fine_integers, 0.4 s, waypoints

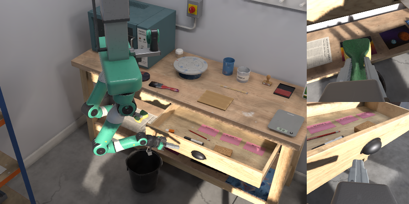R 293 -195 812, 88 1 -47, 1 -100 0, 0. L 158 290 708, 65 37 -67, 50 -87 1, 25. Base. Camera -201 -1719 2316, 18 79 -59, 97 -23 -1
29263,-19483,81183,-26895,-174,-16062,0,15835,28963,70812,-26005,-7042,-11691,2465,0,0,0

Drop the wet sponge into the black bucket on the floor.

29257,-19487,77750,-26940,-231,-15897,38,15823,28957,67423,-25916,-7211,-11686,2081,-31,42,2
